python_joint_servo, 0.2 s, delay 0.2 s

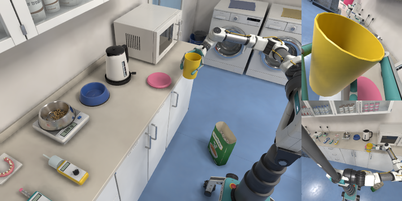R joints 49 76 -40 99 147 -57 22, 593 -260 1093, 34 91 -26, 94 -35 -1, 47, tips 0 -69 201, 11 6 199, 0 7 198. Torso joints 352. Base. Camera 367 770 1798, 28 -68 -68, -92 -39 1
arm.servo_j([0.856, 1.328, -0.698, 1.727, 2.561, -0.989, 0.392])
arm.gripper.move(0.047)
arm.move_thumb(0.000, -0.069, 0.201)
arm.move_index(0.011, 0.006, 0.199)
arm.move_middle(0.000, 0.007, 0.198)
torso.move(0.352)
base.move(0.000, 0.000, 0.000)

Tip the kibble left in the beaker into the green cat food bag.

arm.servo_j([0.810, 1.320, -0.687, 1.589, 2.501, -1.290, 0.096])
arm.gripper.move(0.031)
arm.move_thumb(0.000, -0.052, 0.203)
arm.move_index(0.009, -0.002, 0.198)
arm.move_middle(0.007, -0.009, 0.193)
